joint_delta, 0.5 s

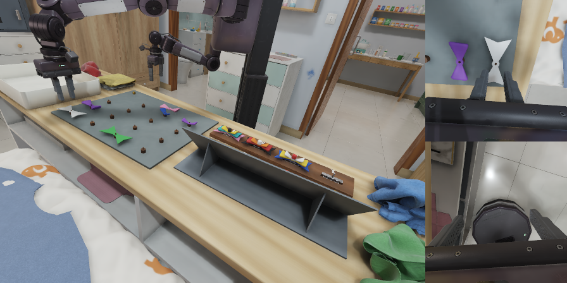R joints 5 0 -19 107 5 -112 30, 441 -110 805, 0 0 -100, -26 -96 0, 110. L joints 91 22 -139 21 -67 45 64, 641 430 858, 0 0 -100, 57 82 0, 25. Torso joints 697. Base. Camera 184 1130 1157, -9 -84 -53, -99 3 12

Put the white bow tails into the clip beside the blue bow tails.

L453486479470546521529500 B500500500
